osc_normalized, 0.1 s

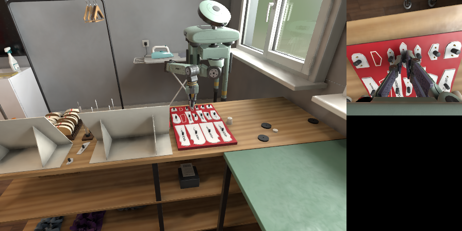R 468 -219 53, 0 0 -100, 8 100 0, 9. Base. Camera 1706 -427 666, -87 5 -49, 8 100 -4

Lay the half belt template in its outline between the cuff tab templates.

[-0.001, -0.001, -0.020, 0.000, 0.001, -0.012, 1.00, 0.000, 0.000, 0.000]
